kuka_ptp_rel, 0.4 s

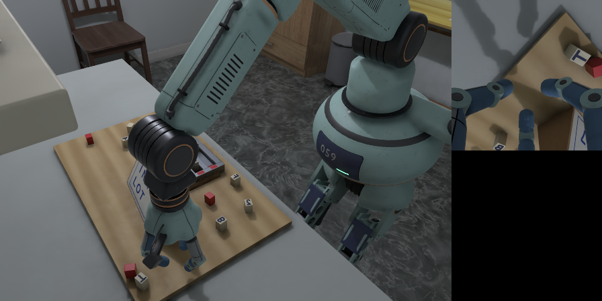R joints -6 44 81 -1 47 85, 566 63 870, -1 0 -100, 21 -98 0, 35, tips 0 -25 147, 22 13 147, -22 12 146. Torso joints 281. Base. Camera 723 435 1429, -45 -64 -62, -82 58 0

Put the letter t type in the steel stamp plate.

PTP_REL {A1 1.27, A2 8.15, A3 -16.37, A4 0.46, A5 8.01, A6 -2.91}
GRIP(35.6)
